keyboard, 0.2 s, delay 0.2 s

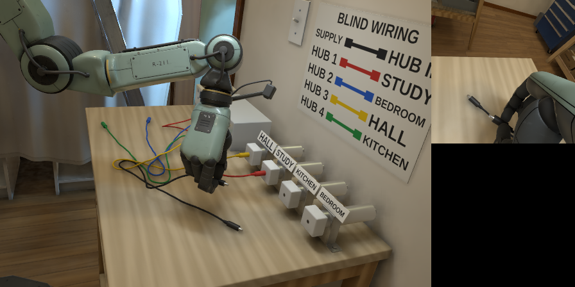R 41 407 649, 16 97 20, -40 25 -89, 0, tips 22 44 127, 25 68 130, 8 54 75, -14 51 68. Base. Camera 1315, 5 44 90, 99 -11 0

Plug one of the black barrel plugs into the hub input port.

> a12 r1 w53 k2 q6 l2
